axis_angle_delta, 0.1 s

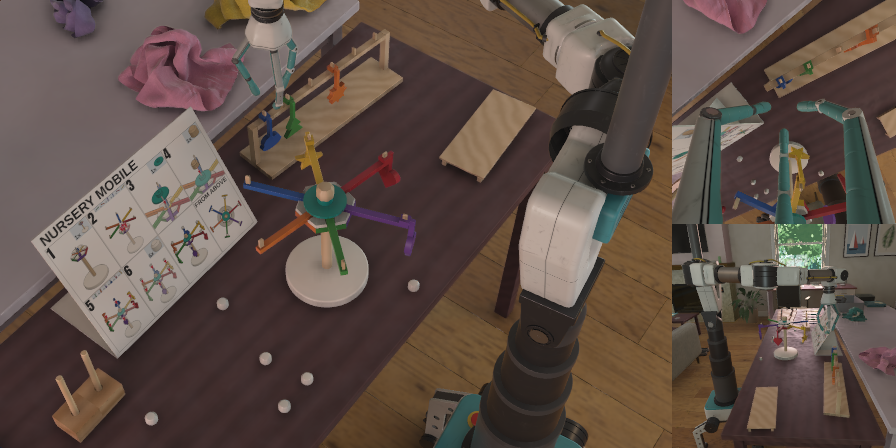R 677 -204 232, 3 0 -100, -95 -32 -3, 47, tips 0 -30 200, 26 15 199, -26 15 200. Base. Camera -123 904 1574, 31 -52 -79, -86 -50 -1

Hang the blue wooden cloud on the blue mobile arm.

position: 2.2 -1.1 -1.5; rotation: 0.02 -0.04 -1.00 21.5; gripper: 4.7; thumb: 0.0 0.0 0.0; index: 0.0 0.0 0.0; middle: 0.0 0.0 0.0
